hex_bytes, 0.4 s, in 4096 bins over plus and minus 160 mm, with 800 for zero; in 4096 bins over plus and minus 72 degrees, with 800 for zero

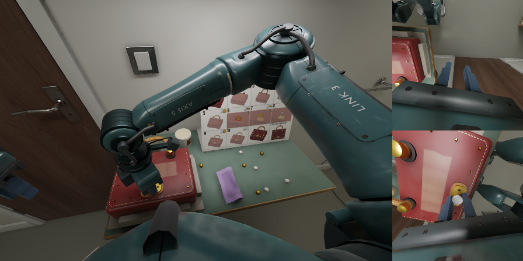R -128 371 173, 0 100 0, 65 0 -76, 23. L -393 311 129, -1 100 0, -100 -1 -1, 30. Base. Head -10 43. Camera 484, 0 68 73, 100 0 0

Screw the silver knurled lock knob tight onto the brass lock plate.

7FF7FA8018008006C5A81800800800800800800B9F800800800800800
